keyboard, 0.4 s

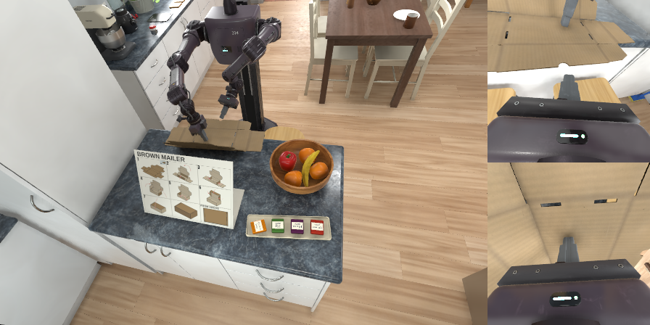R -332 969 934, 19 98 -11, 18 7 98, 0. L -256 989 1120, -46 45 -76, -88 -9 48, 0. Base. Camera 1885, -10 79 61, 99 13 0

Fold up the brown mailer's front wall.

L> a21 r16 s35 k7 e3 l1
